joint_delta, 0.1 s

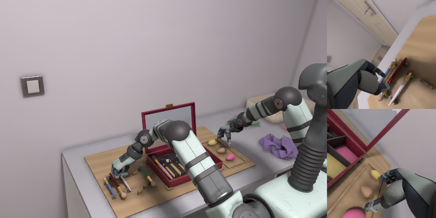R joints 145 -10 -14 107 -10 -3 13, 566 -242 929, -1 0 -100, 98 -18 0, 72, tips 13 -3 105, 18 81 105, 3 81 105, -10 83 102. L joints 126 9 23 76 70 -22 39, 572 328 914, 0 0 -100, -17 -99 0, 10, tips 12 -24 105, 13 -55 105, 5 -36 62, -8 -34 55. Torso joints 652. Base. Camera -226 695 1670, 74 -51 -45, -53 -84 8

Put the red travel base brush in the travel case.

R500500500500500500500501t500500500i500501500m500500500r500500500 L458470456445493442551502t500501500i500499500m500500500r500500500 B500500500
